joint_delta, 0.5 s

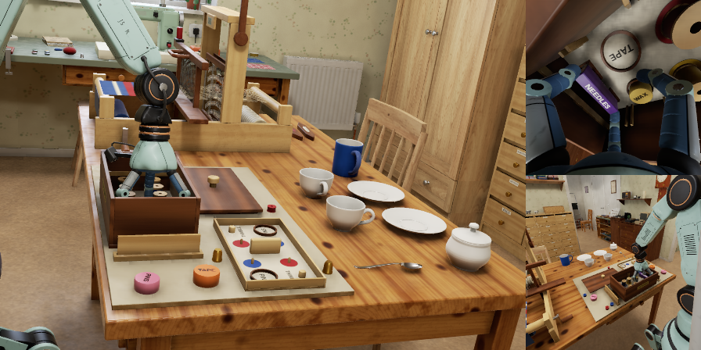R joints 15 4 130 -15 34 -21, 308 -139 48, -4 -20 -98, 94 31 -10, 91, tips 0 -59 146, 39 23 146, -47 31 147. Torso joints 114. Base. Camera -51 -1200 524, 47 83 -31, 88 -45 12

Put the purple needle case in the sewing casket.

R582494504707485248485t500506500i500500500m505493500 B500500500
